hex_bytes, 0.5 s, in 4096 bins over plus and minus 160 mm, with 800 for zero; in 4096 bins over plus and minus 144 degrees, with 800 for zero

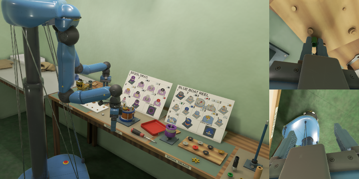R -64 732 1257, 0 100 0, 1 0 -100, 94. L -205 823 2062, -1 100 0, 100 1 -7, 15. Base. Camera 862, 3 36 93, 100 -8 0

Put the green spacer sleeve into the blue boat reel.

8008008008008008000007D880546B7F5806804FFF800800800
